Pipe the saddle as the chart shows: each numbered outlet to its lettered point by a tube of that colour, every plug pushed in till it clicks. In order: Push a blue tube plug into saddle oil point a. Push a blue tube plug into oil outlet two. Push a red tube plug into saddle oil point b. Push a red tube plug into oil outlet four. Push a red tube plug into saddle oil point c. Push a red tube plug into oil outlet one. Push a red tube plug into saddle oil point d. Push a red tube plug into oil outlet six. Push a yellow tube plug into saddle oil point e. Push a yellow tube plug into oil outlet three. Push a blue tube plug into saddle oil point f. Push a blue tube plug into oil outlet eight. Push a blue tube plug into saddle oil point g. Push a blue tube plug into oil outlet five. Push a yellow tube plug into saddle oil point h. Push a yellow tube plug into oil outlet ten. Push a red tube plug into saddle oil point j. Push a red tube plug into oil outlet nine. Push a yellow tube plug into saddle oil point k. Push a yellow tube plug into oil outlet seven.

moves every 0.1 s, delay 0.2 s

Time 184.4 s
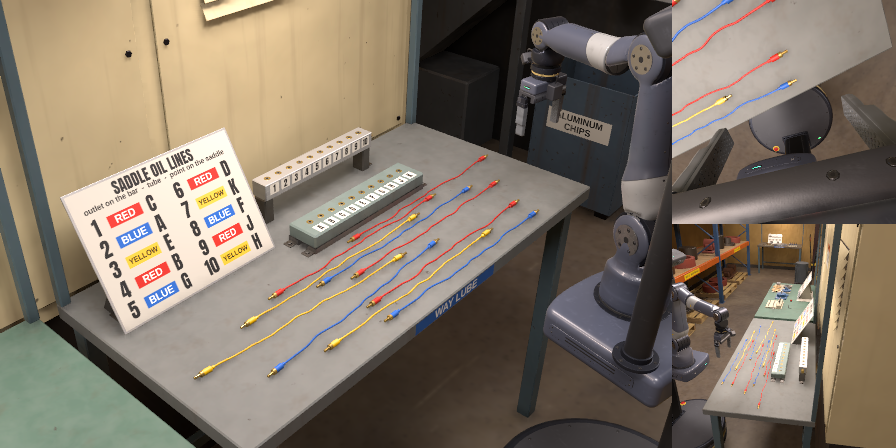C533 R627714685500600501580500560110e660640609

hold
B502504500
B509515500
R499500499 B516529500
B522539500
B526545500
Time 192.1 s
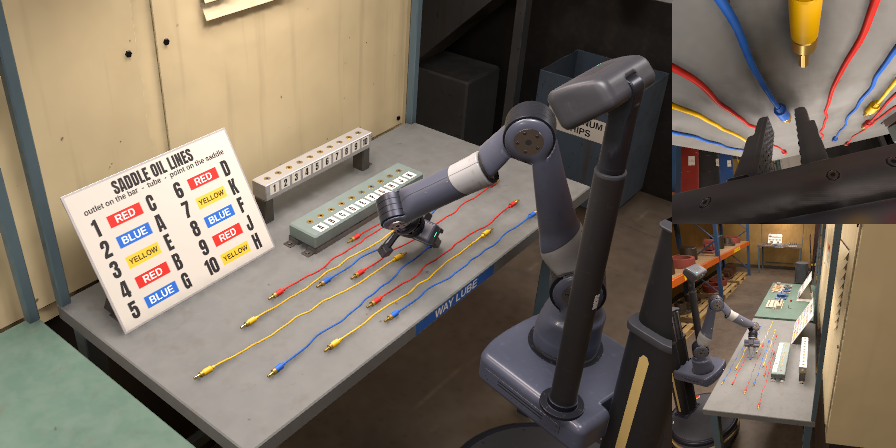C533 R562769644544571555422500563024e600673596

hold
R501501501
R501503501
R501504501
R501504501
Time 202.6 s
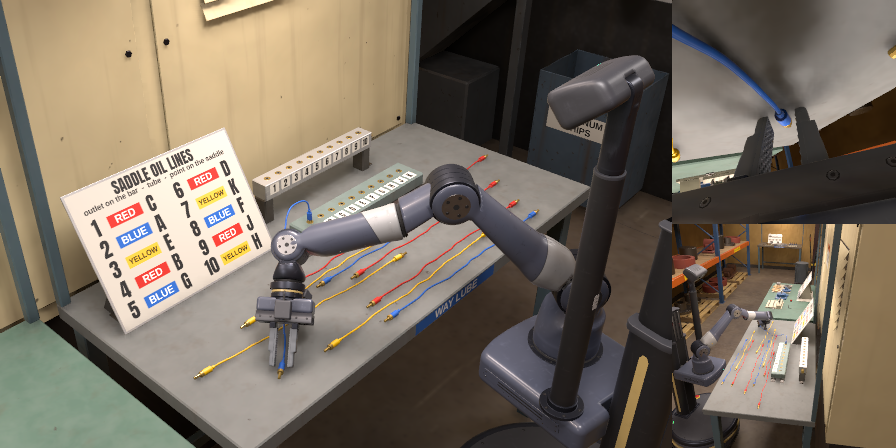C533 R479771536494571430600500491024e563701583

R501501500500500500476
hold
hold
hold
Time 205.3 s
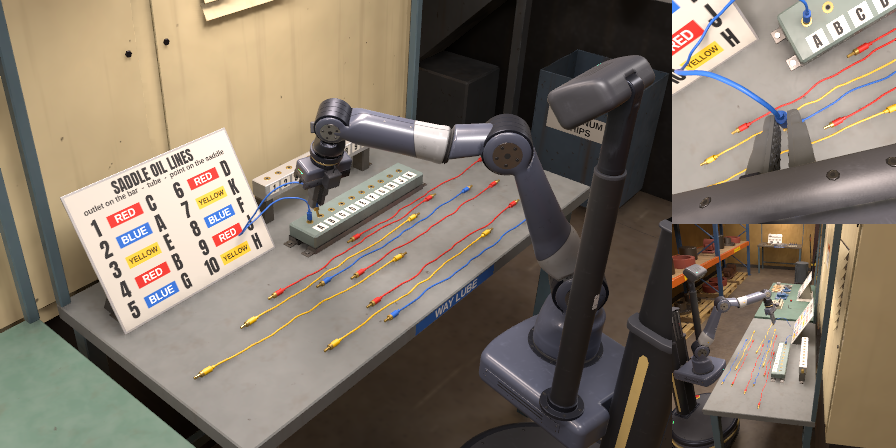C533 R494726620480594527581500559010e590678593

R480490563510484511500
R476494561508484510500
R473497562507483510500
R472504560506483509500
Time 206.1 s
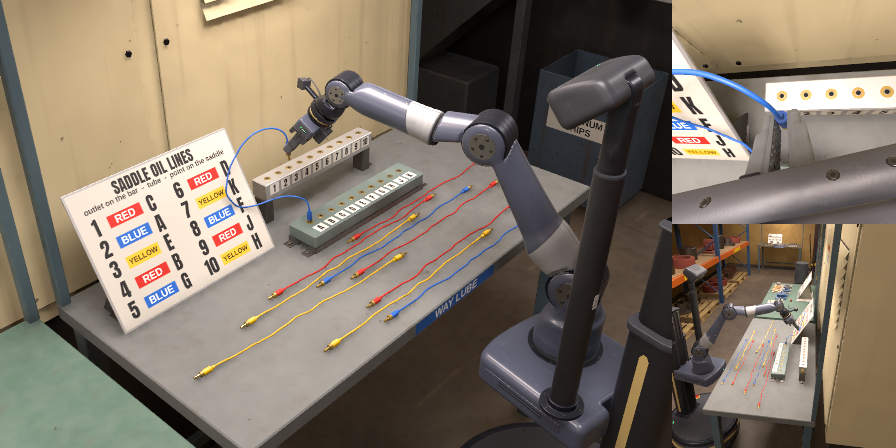C533 R475722673441576528544500590010e583687616

R495514508501495502500
R498506503
hold
hold
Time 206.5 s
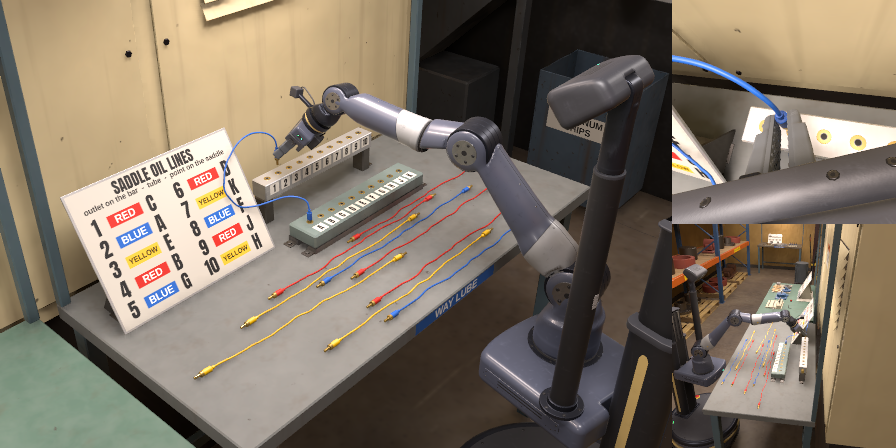C533 R469731683433571521529500596010e579695624

R502499499
hold
hold
hold
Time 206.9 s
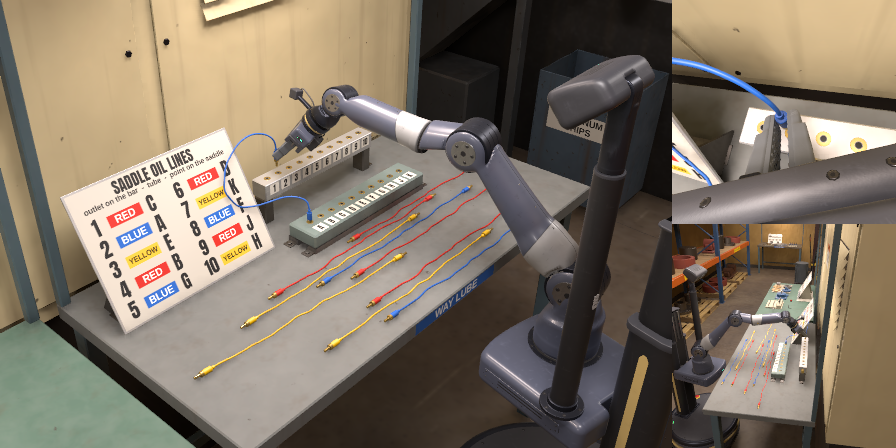C533 R469732683433571521529500596010e579695624

hold
hold
R502498499
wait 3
R502507499
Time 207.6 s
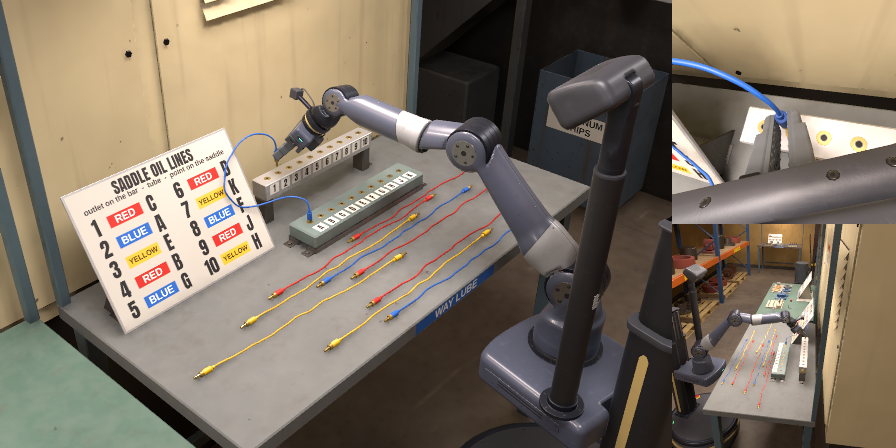C533 R469732683433571521529500596010e579695624

R502515499
R502514500
R502508500
R502508500
R501511499
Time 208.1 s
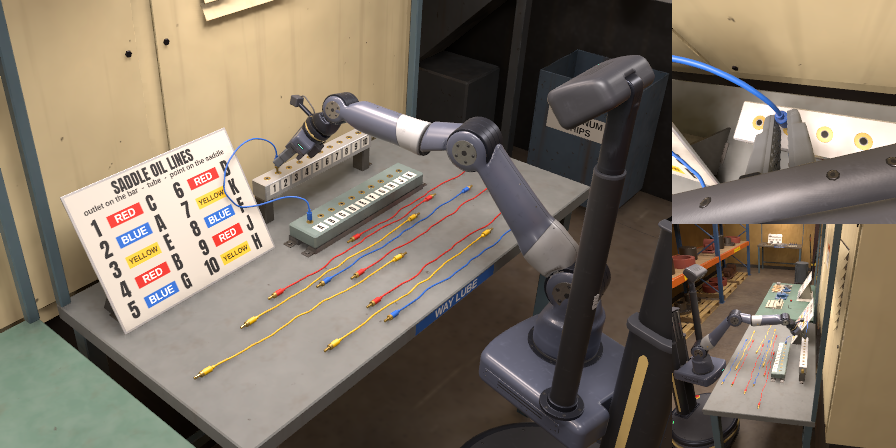C533 R469737683433571521529500596010e579694624

R500516499499500498500
R500520500498500496500
R499523500498500495500
R499528500
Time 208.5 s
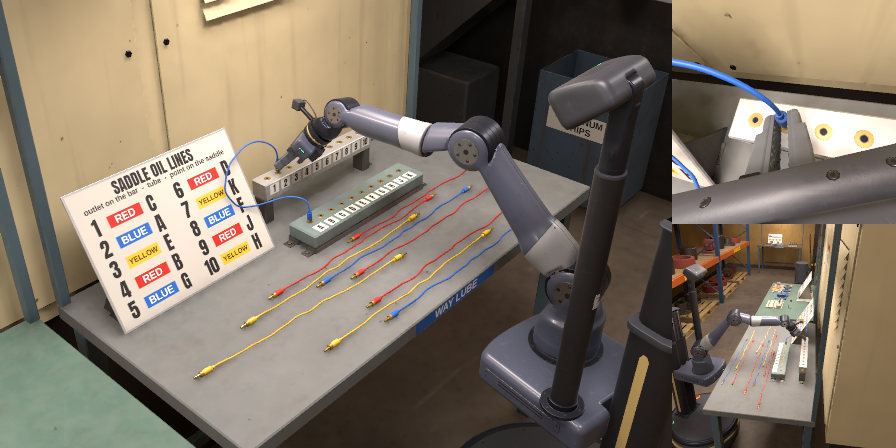C533 R469739683432570521529500596010e579694624

R499529500497500495500
R499524500
R500514500498500496500
R500504499499500498500
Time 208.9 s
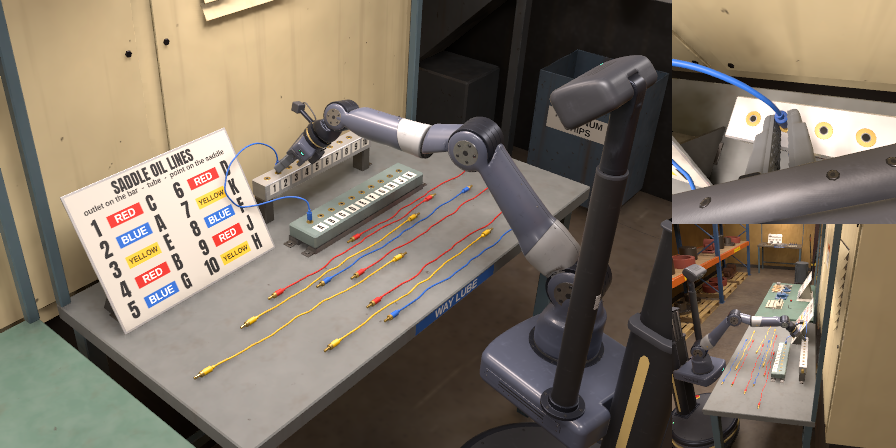C533 R469740683432570522530499595010e579695624

R500500499499500499500
R500497499
R501496500499499500500
hold
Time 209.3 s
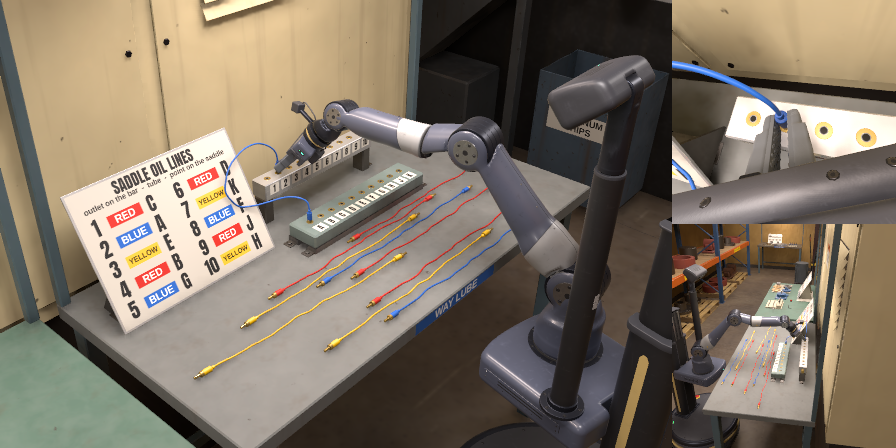C533 R469740683432571521530500595010e579694624

hold
R501497499500500501510
R501496499500500501509
R505492498
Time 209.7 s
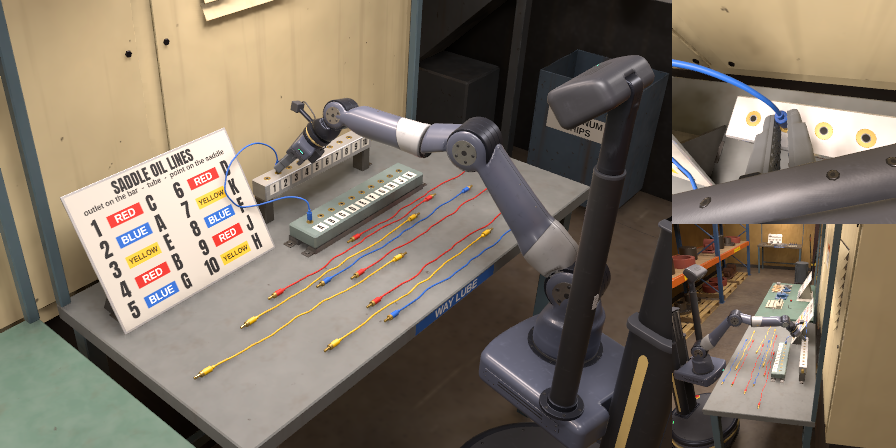C533 R469740683433571520529500596010e579695624

R511484497
R523470494
R534461493500499498500
R546462492498494492500
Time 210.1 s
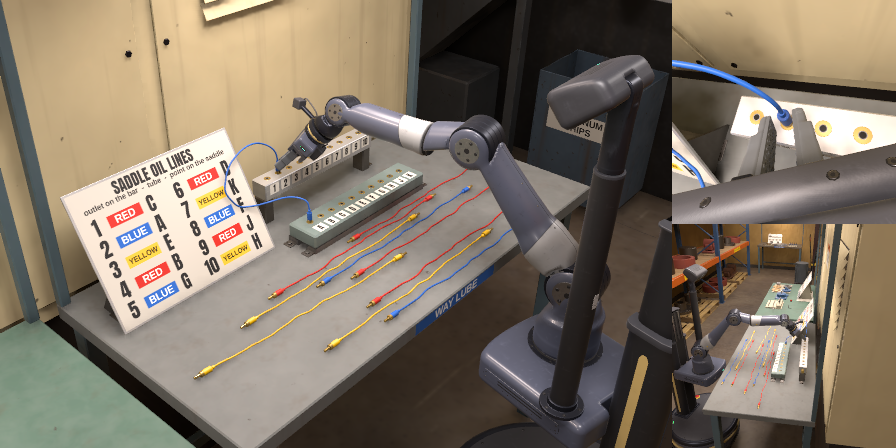C533 R471737682432571520529501596019e581692623

R554469493497489486505
R560479494496484480500
R564489496496481476500
R566498498498480474500
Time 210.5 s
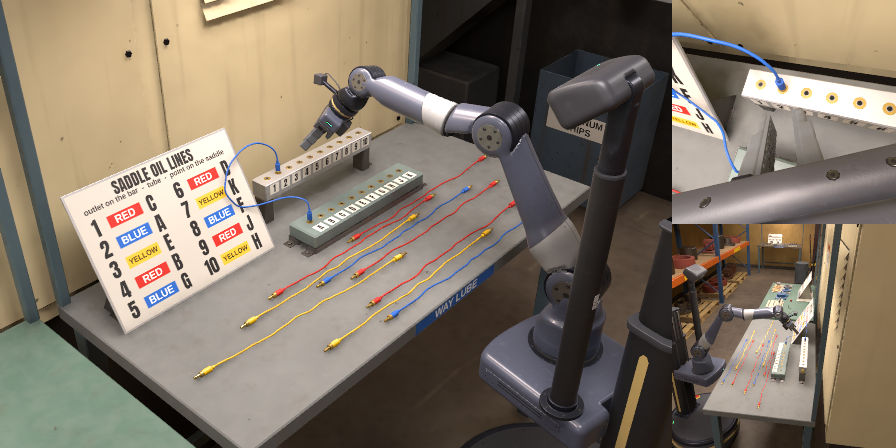C533 R489721679439578513521500598020e592683620

R565504498500480474500
R564510499502480473500
R563514501504481474500
R561520504506481474500
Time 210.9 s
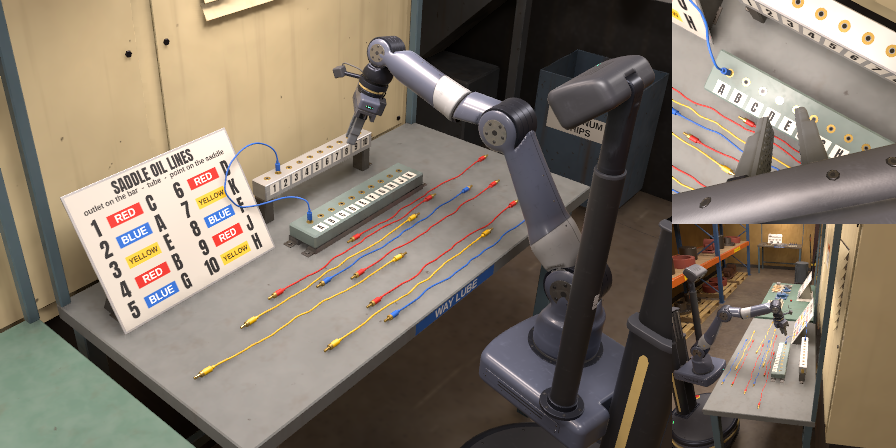C533 R517719678470595498492500600024e595683623

R558527507508480474500
R549537511509480475500
R539546514511480475500
R529552517513480476500
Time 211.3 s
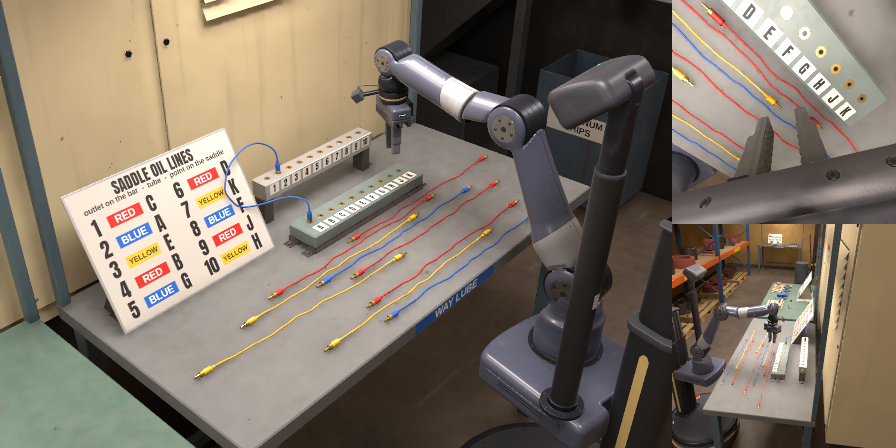C533 R543728680508600504464499593024e600679620

R522553518515480478500
R517549515515481481500
R512541511514484485500
R507528507509490491500
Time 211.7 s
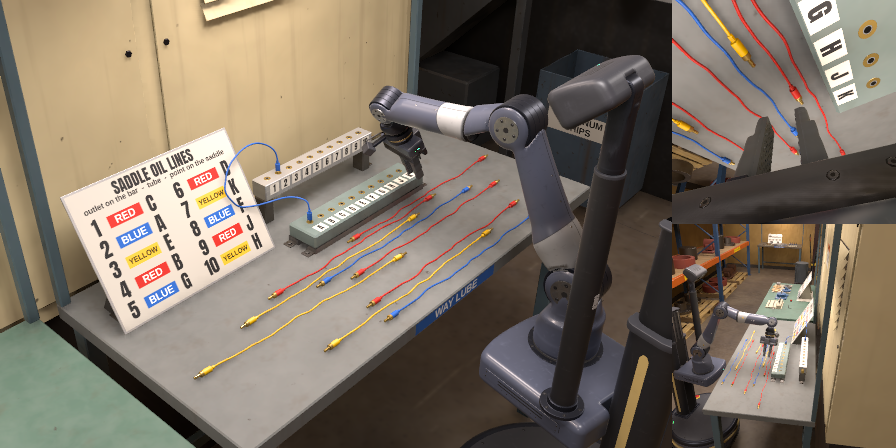C533 R556749687536589528438500579024e598679617

R504517504504495496500
R503508502
hold
R501499500501500500500
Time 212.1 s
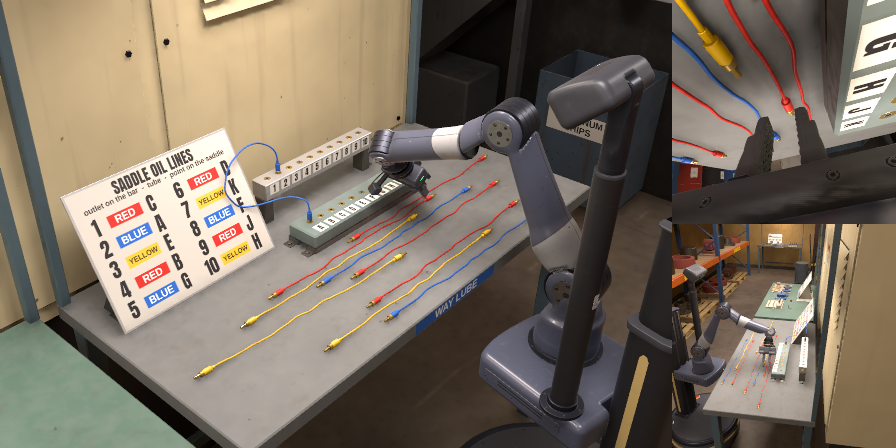C533 R559763691543577547426500567024e595680617

hold
R501500500500500500500
R501500500
hold
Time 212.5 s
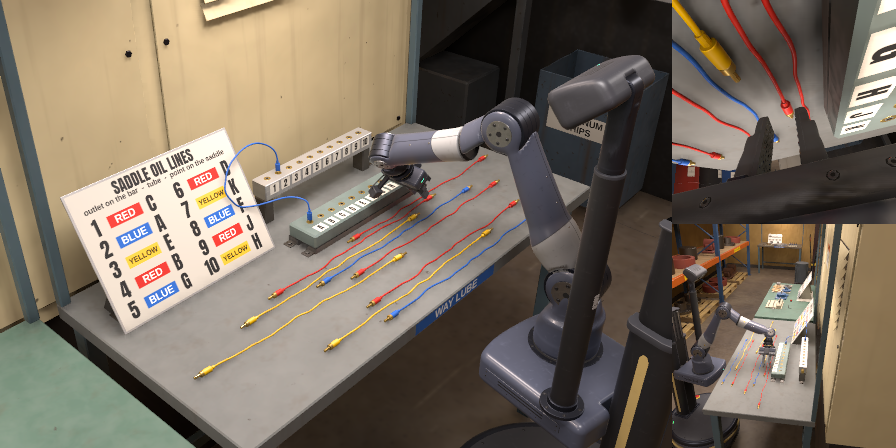C533 R560763691543577548426500567024e595681617

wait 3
R508507509500500500493
R514514517
R514515517
R512511512
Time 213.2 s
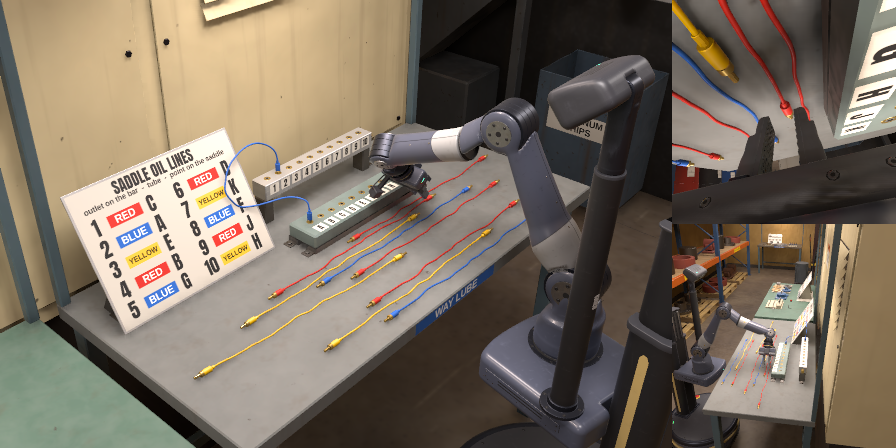C533 R561765693543577548426500567018e595681618

R509506506
R505502502
R503500500
R503500499
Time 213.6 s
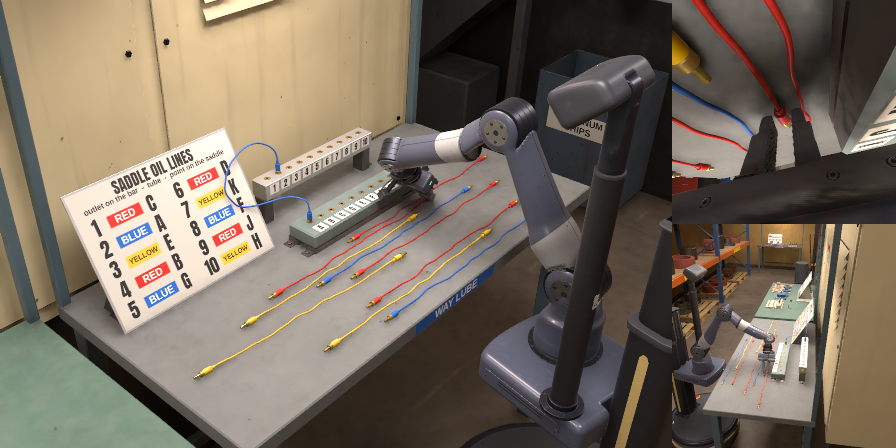C533 R566770698543577547426500567017e595682622

R502503498
R501505499
R501504500
hold
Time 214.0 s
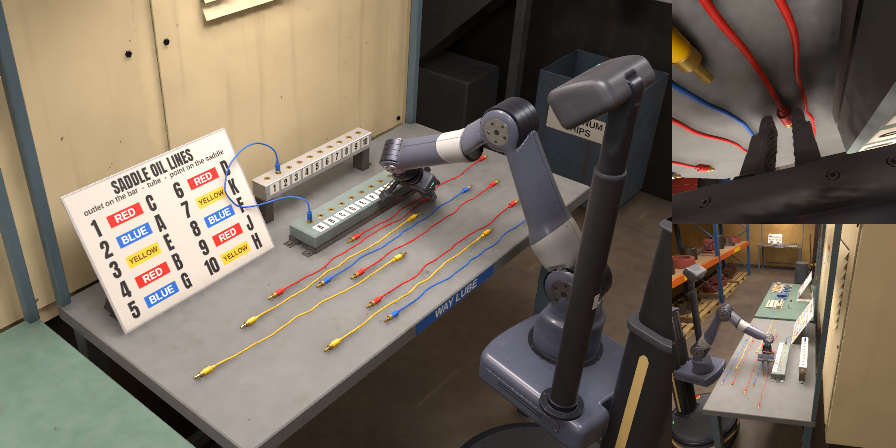C533 R566771698543577547426500567017e595682622

hold
R501503500500500500483
hold
hold
hold
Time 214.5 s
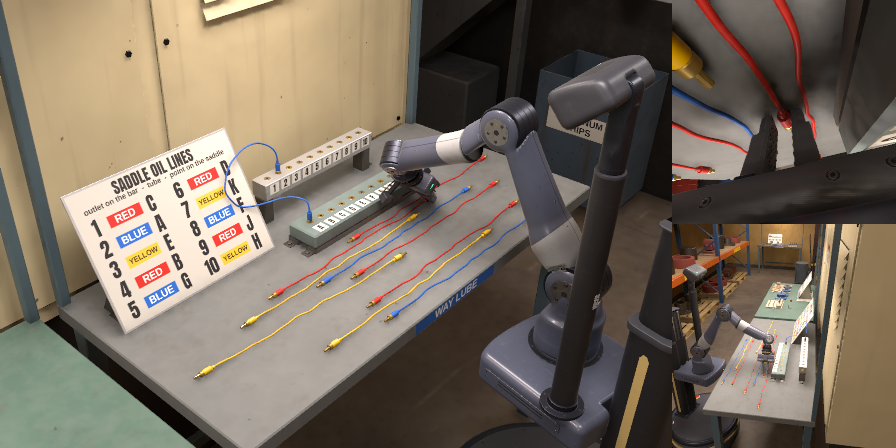C533 R566771698543576548426500567012e595682622

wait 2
R501495500
R499485499498500501500
R492470494495504505500
R484461488491509509500
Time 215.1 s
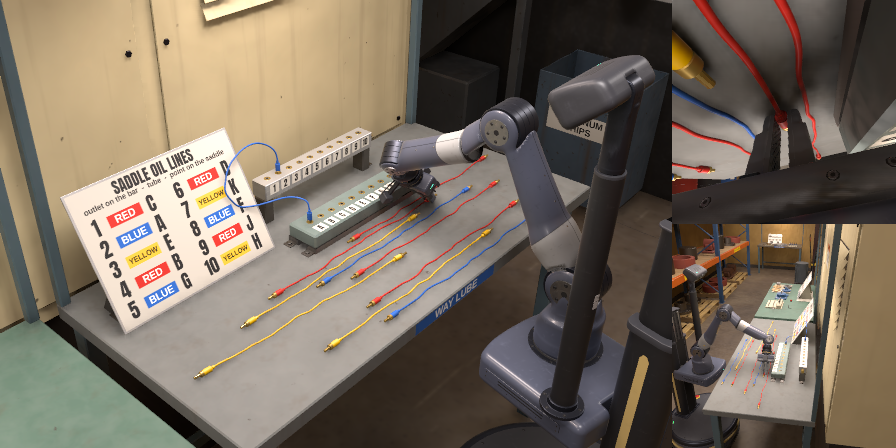C533 R566771698543576548426500567010e595682622

R474462482487514515500
R466468476483517520500
R462475473483518523500
R459478471484520525500
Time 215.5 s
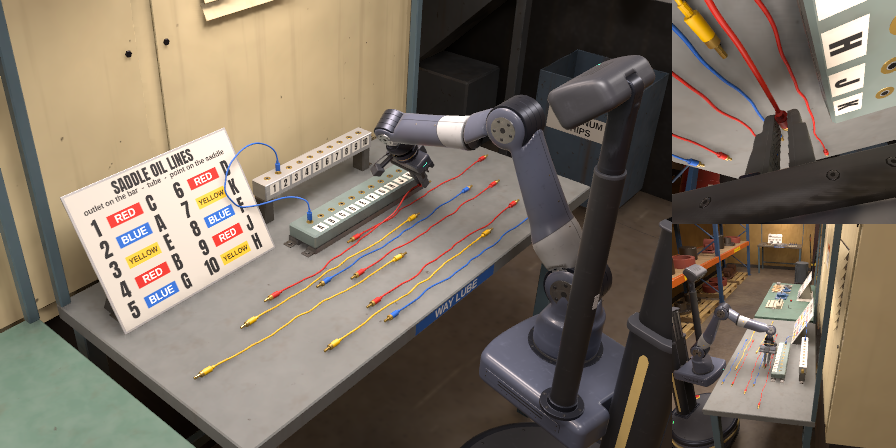C533 R559756693537587532435499576010e598680620

R457481469486520527500
R456484469488519527500
R455486469490520528500
R454488469492520529500
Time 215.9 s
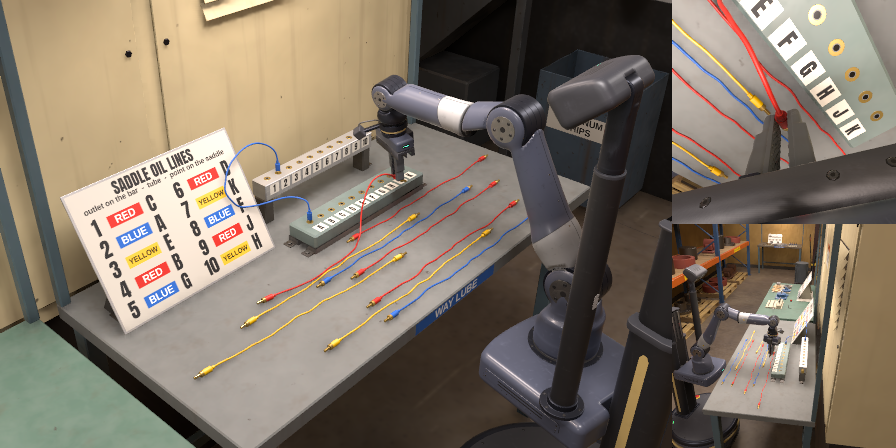C533 R541746681507600504459499591010e599680621

R453490469495520530500
R451493471497520530500
R450498474499520529500
R452505478500519528500
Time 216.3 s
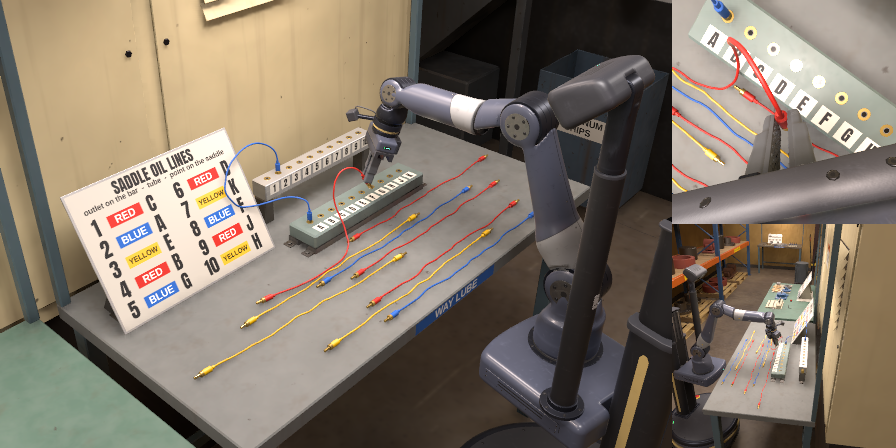C533 R521741667464593496487499599010e605675614

R461515487502516525500
R472522497503513519500
R485520502502508511500
R494515503
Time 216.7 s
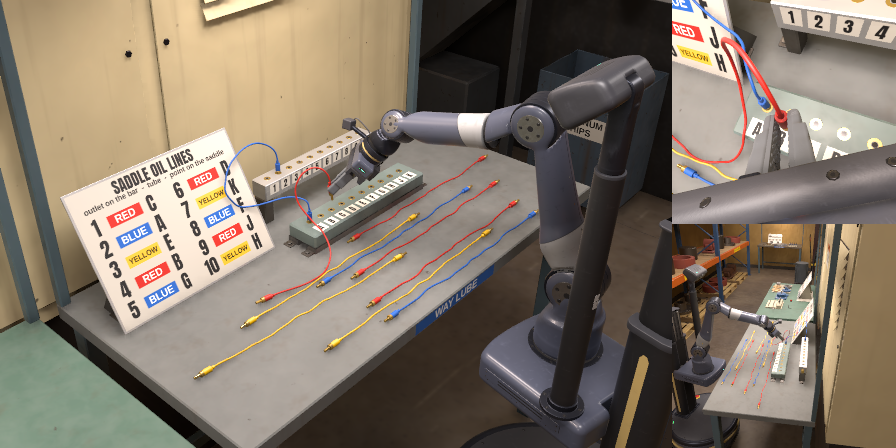C533 R500743658431571510514500599010e607672607

R499508503
hold
hold
hold
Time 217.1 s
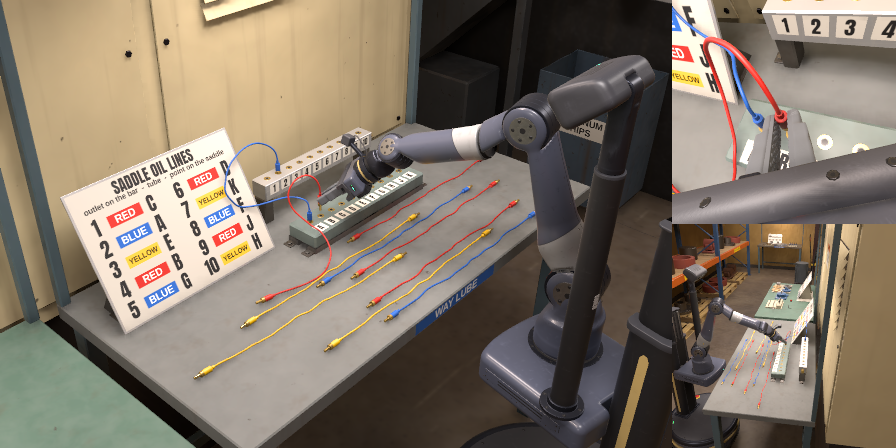C533 R495749659425564516521500598010e603674608

hold
hold
R501505500
R501511500
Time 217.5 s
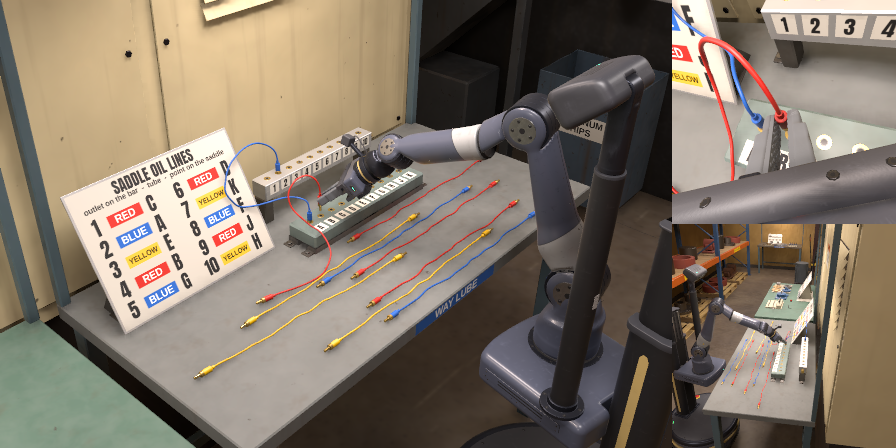C533 R496749659425564516521500598010e603674608

R501512500
R501509500
R501509500
R501511500
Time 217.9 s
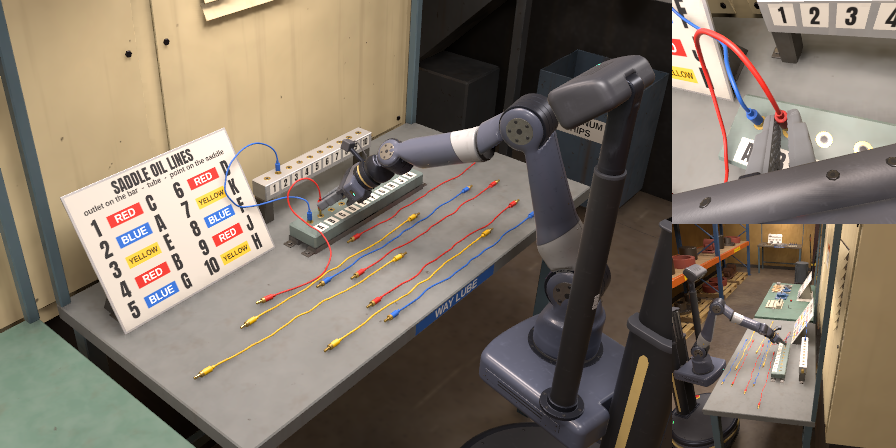C533 R495753659425564516521500598010e602675609

R500516500499500498500
R500519500499500496500
R499524500499500495500
R499528500498500494500
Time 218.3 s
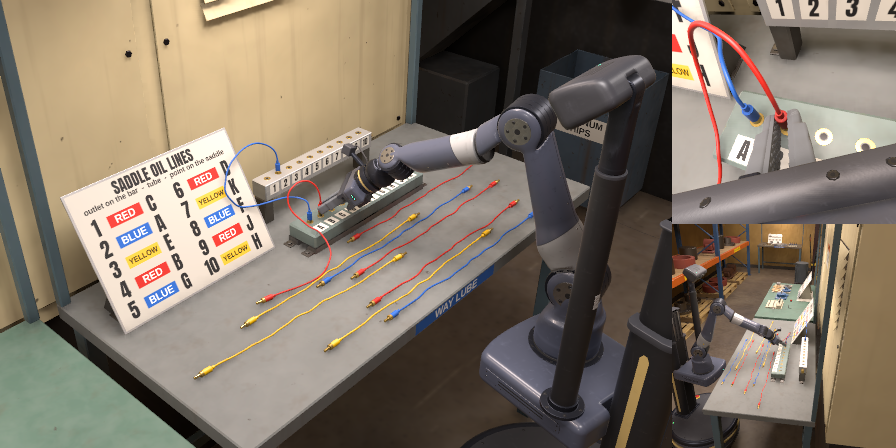C533 R496755659424564516521500598010e601675609

R499525500
R500523500498500495500
R500514500499500497500
R501504499499500498500
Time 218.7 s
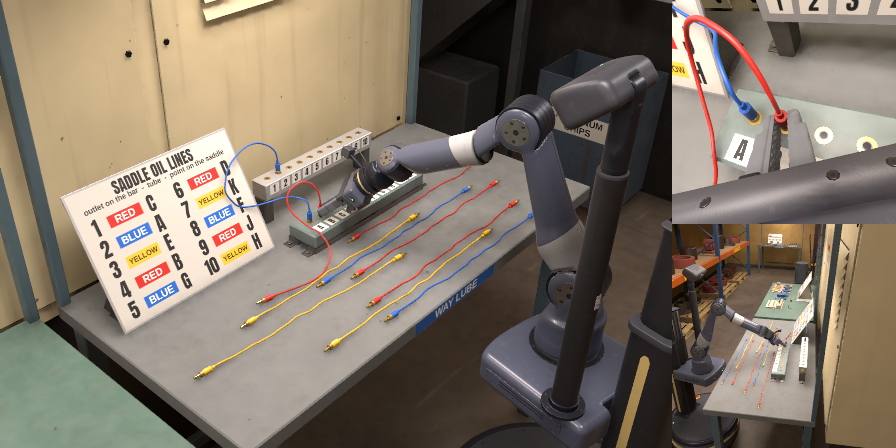C533 R495757659425564517521500598010e600676610

R501500499499500499500
R501497500
R501496500
hold
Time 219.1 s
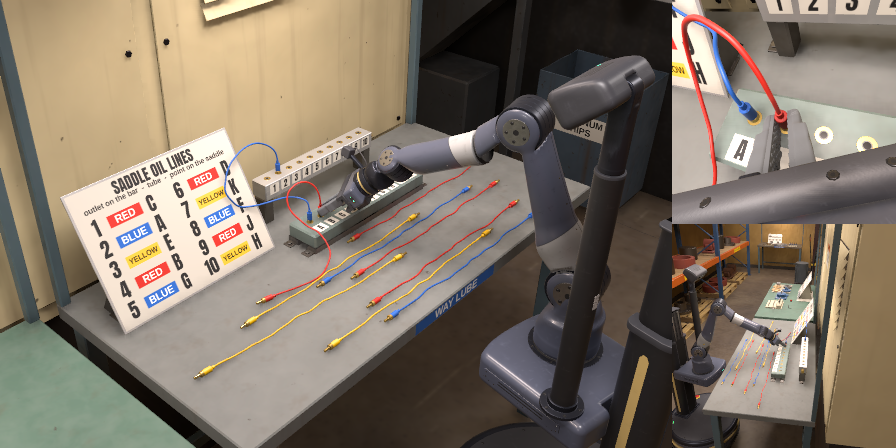C533 R495757659425564517522500598010e601676609

hold
R501497500500500501510
R501497499500500501509
R504495499
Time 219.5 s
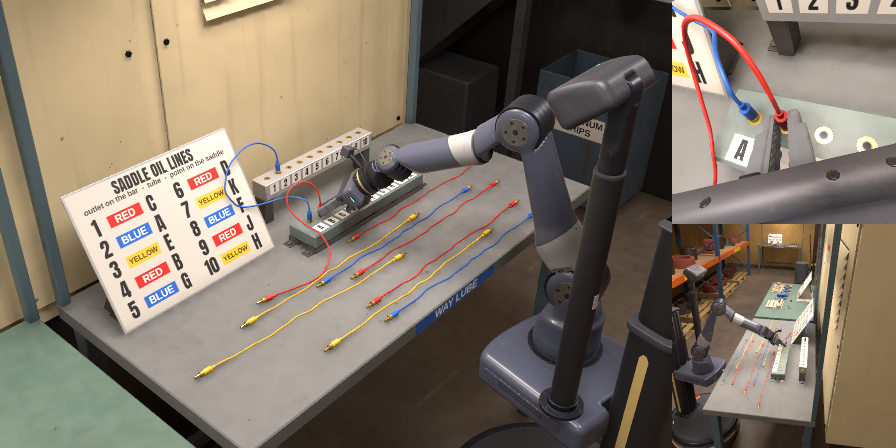C533 R495757659426565516521500598010e600676609

R508494498
R514488495499500497500
R519484492498501492500
R521483488496504485500
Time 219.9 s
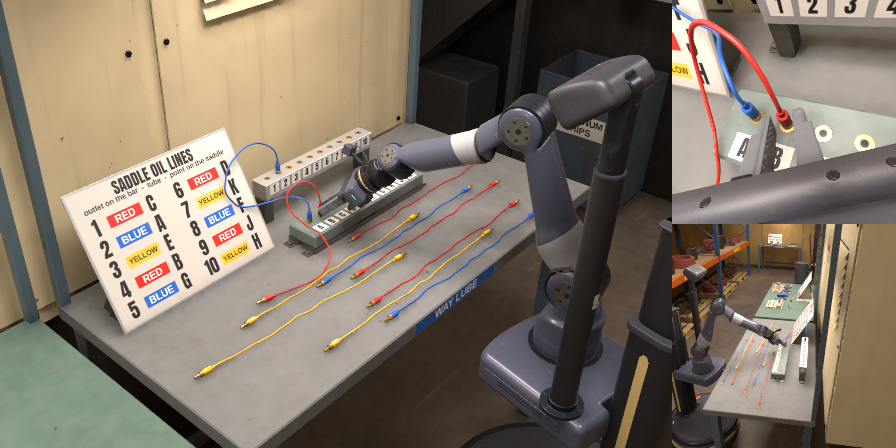C533 R497755658425564516521500598019e602675609

R522485484494507479505
R521488480493509476500
R520491477492510476500
R517495473491512476500
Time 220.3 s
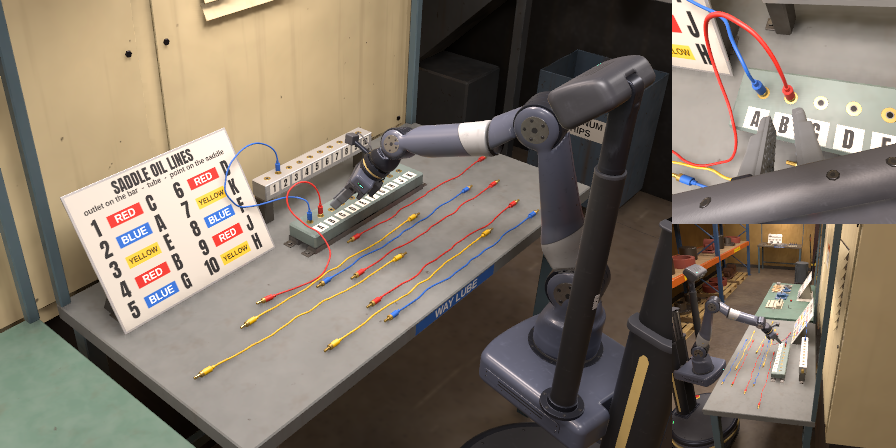C533 R505748653441579516527501596019e608671603

R514498471490513477500
R511501469489513479500
R509503468489514481500
R505504468488516483500
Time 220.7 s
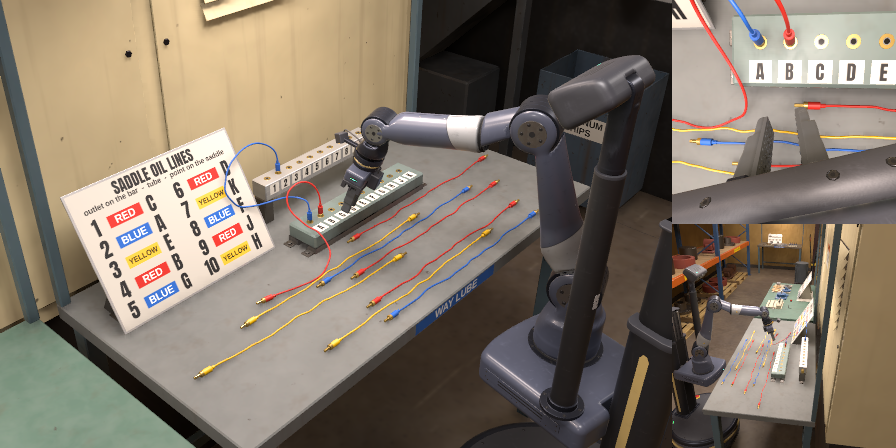C533 R513745642475596512544500590024e604673601

R501504468487517484500
R497504468487518485500
R492504469487519487500
R487504472486520489500
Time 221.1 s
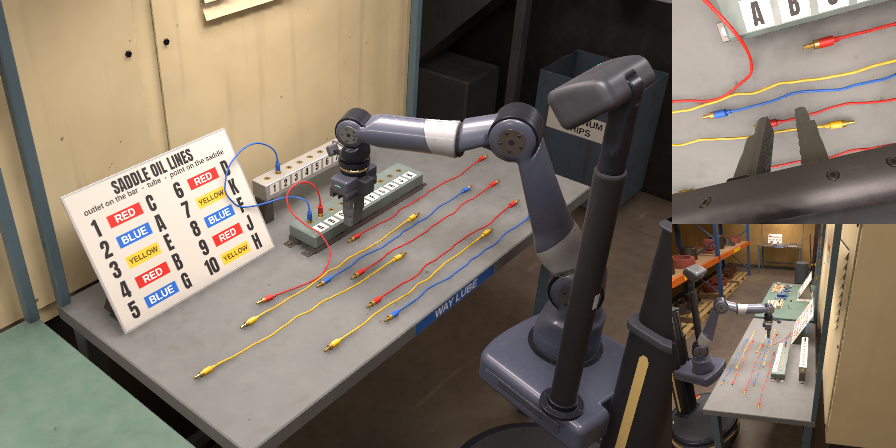C533 R515747628503600497565500576024e593677602

R483504474486522491500
R480504477486523492500
R476503480486524494500
R474503483487525496500
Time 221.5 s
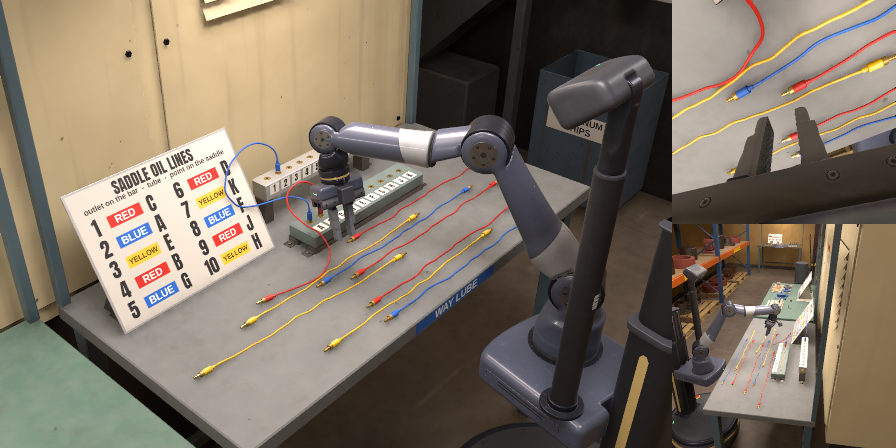C533 R509749616516595475585500553024e581685605

R473503484488527497500
R473503486488528498500
R472504486489529500500
R473506486490530502500
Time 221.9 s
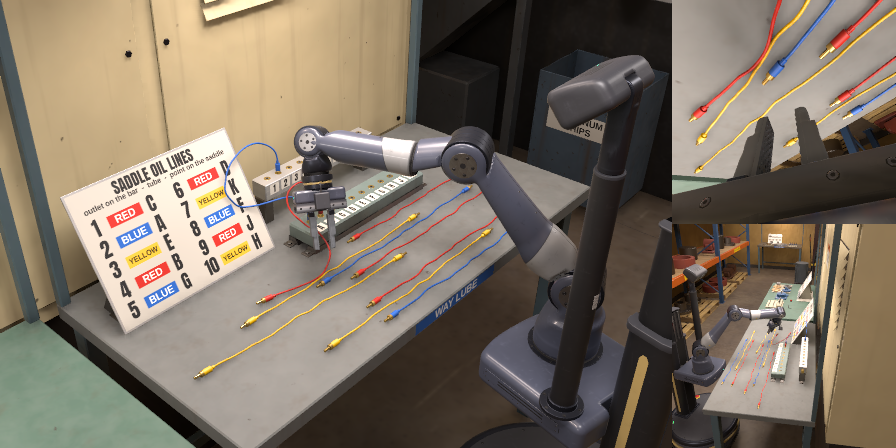C533 R498750608509587452598500517024e573693608

R474508487491531502500
R475511488492533503500
R477514489493533504500
R483516492495532504500
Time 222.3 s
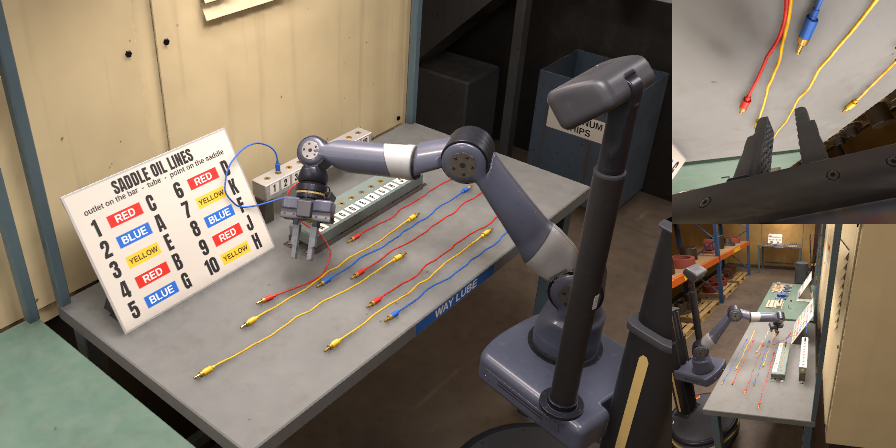C533 R485754602483578440596499472024e574692609

R489517495497529503500
R496513497499520503500
R499508498500510502500
hold
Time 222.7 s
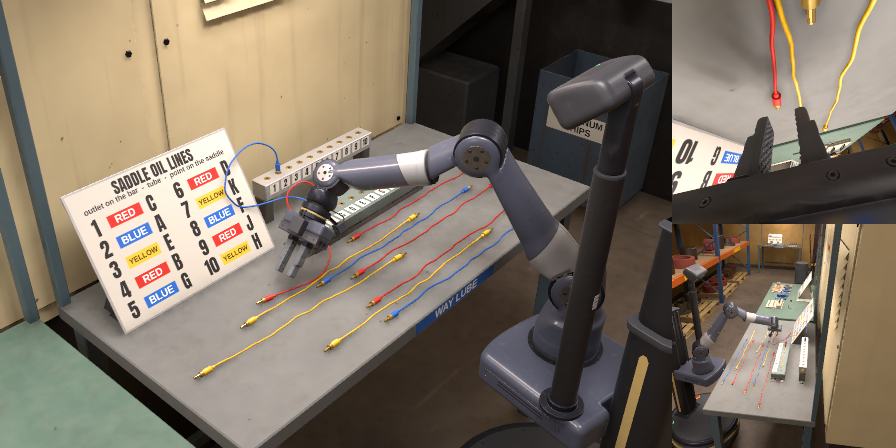C533 R477761598453571449573499432024e579686604

R501501500
hold
R501499500500500500500
R501499500
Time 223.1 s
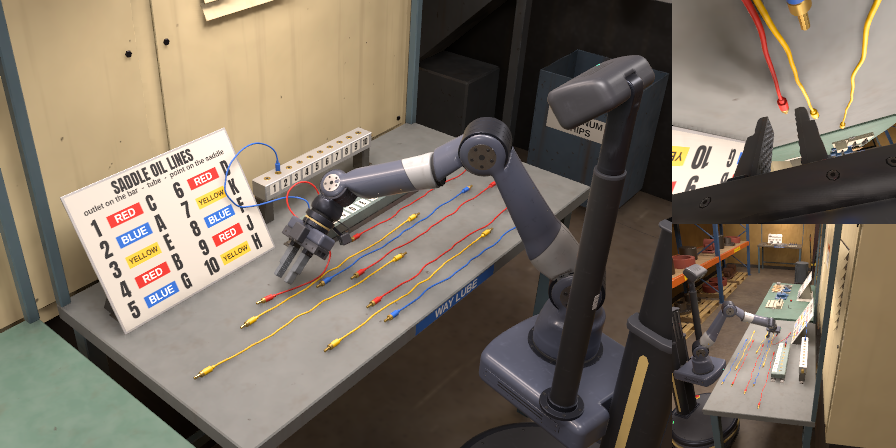C533 R476763597447571453567500425024e581685603

R500500499
R493506493500504500500
R484513486500508500500
R483515485500507500500
R487511490
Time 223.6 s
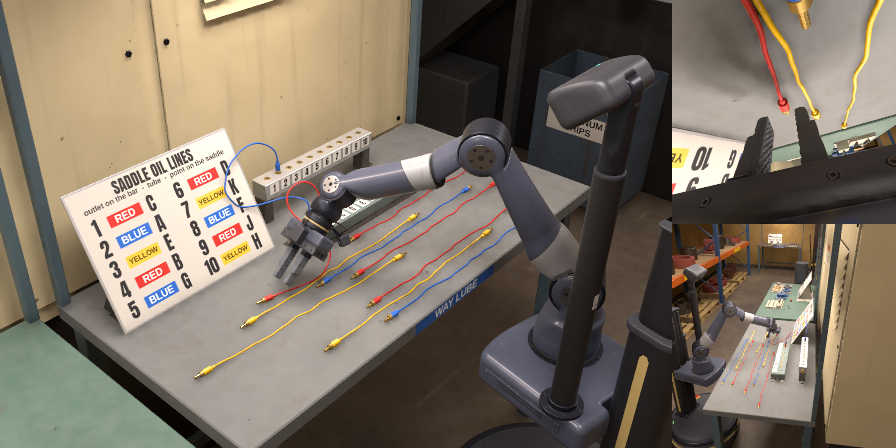C533 R475764596446571454565500424024e580686603

R493508495
R497506497
R499504498
R500502499
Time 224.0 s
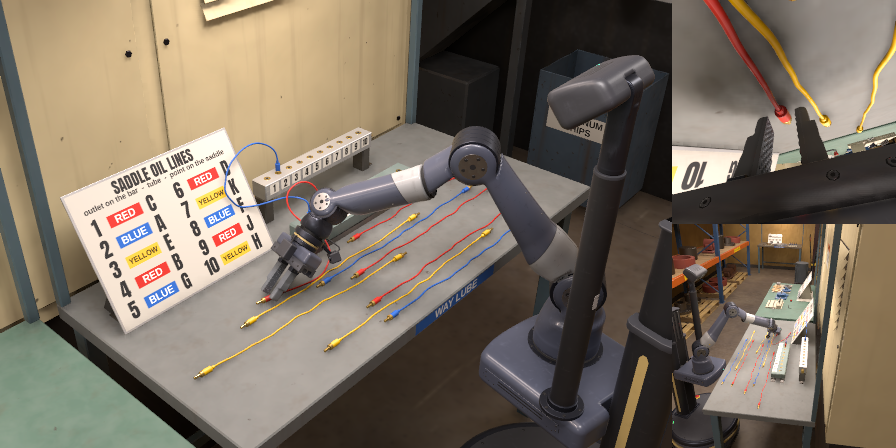C533 R468770591443571457560500420024e575689600

hold
R501501500
R501501500500500500476
hold
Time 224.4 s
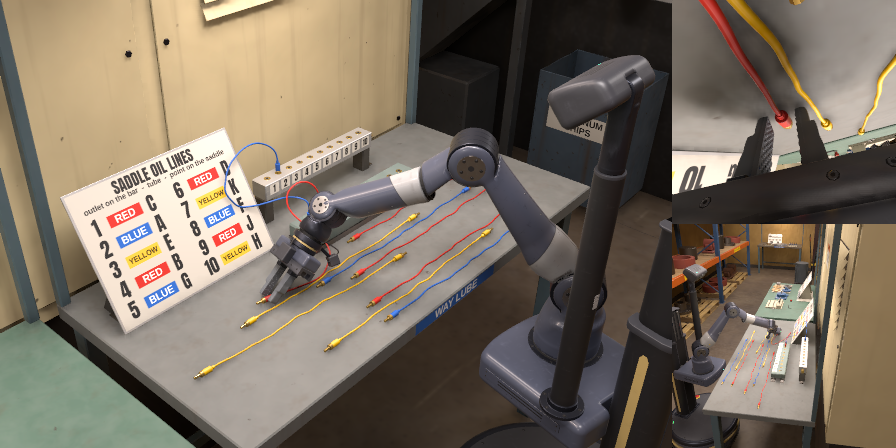C533 R468771591443570458560500420024e574690600

hold
hold
hold
hold
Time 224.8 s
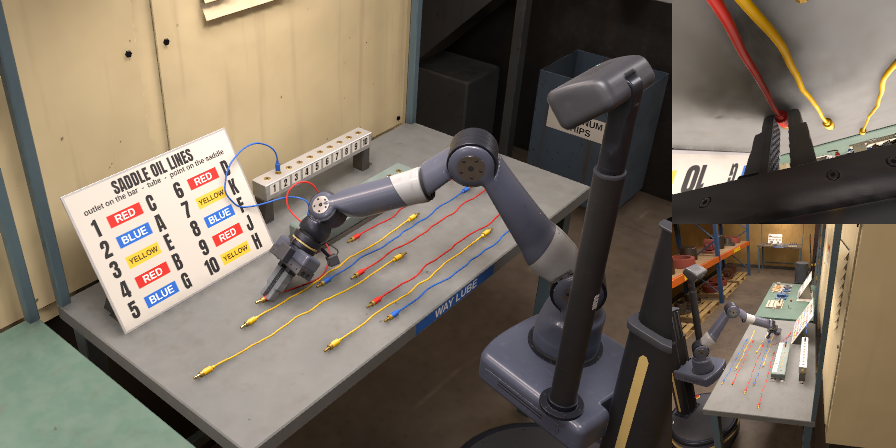C533 R468771591443570458559500420011e574690600

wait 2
R502493499
R503483500501499499500
R508466503504495495500
R515455507508491490500
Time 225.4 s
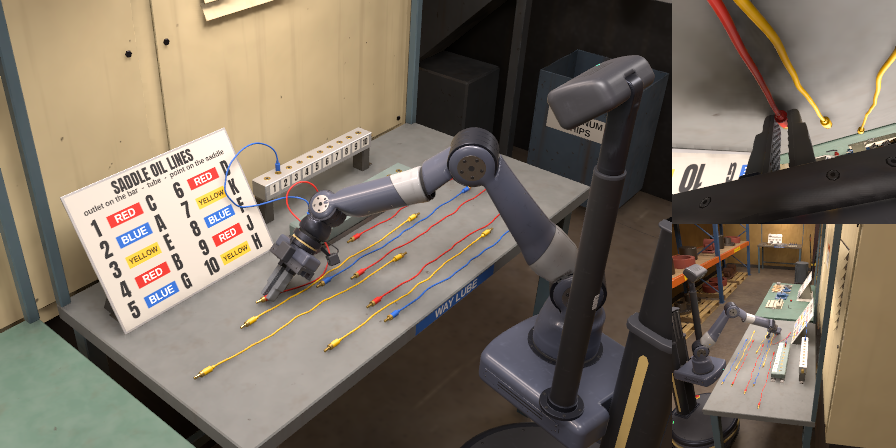C533 R468769591443571458560500420010e575689600

R524454512513487485500
R532457517518483482500
R539461520520481482500
R543464523521480483500
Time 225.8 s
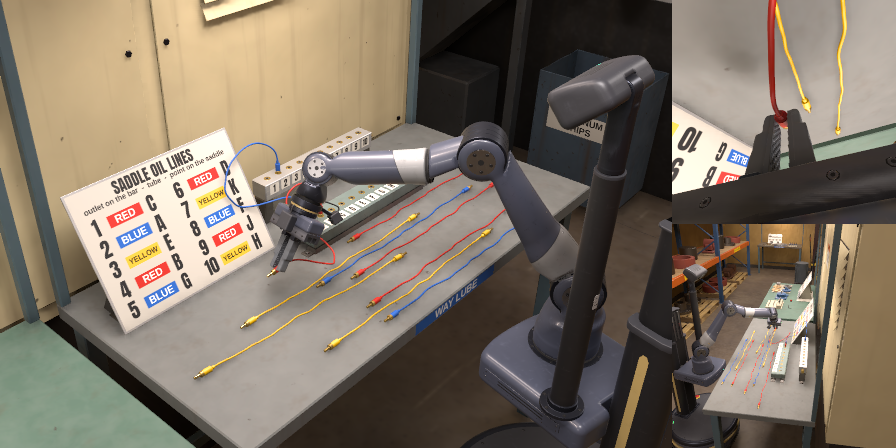C533 R476751595463585463572501430010e579686599

R544467526522479485500
R542470529522478488500
R537472534521477490500
R531475541521477492500
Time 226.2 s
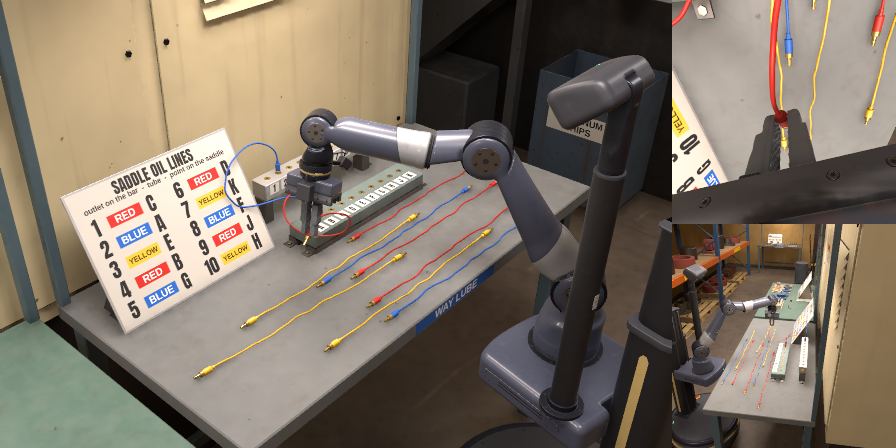C533 R493736606492599487589501455010e581684598

R523478549521475494500
R514481553520475496500
R504485557519474499500
R496488559518473501500
